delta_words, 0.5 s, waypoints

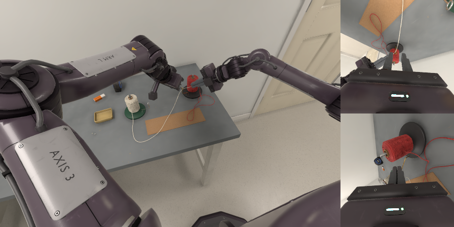R 76 509 596, -74 60 31, 46 78 -43, 1. L -13 460 532, 28 85 45, -84 -1 55, 24. Base. Camera 1425, -6 76 64, 100 7 0

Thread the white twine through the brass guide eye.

R right 61 down 32 away 9 tipnear 1 cw 11 tipright 1 open 4 L left 34 up 37 near 45 tipaway 13 ccw 4 tipright 8 B500500500
